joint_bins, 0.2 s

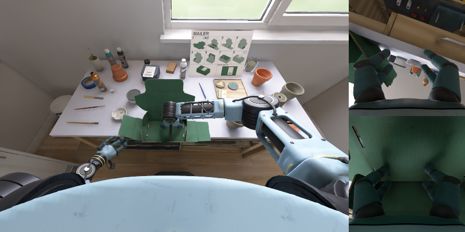R joints 67 11 -103 88 53 -72 -4, 426 22 771, 22 0 -98, -2 100 0, 69, tips 18 -43 131, 19 42 131, -19 43 131, -19 -43 131. L joints -51 5 19 121 -109 28 50, 327 310 774, 82 -18 -54, -2 94 -33, 65, tips 19 40 131, 19 -41 131, -19 -40 131, -19 41 131. Torso joints 711. Base. Head 1 59. Camera 116 1 1395, 51 1 -86, 1 -100 0

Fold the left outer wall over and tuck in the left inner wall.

128 128 128 128 128 128 128 168 128 128 128 128 130 128 128 128 128 128 128 128 134 139 133 132 138 158 161 148 128 128 128 128 128 128 128 128 128 128 128 128 128 128 128 128 128 128
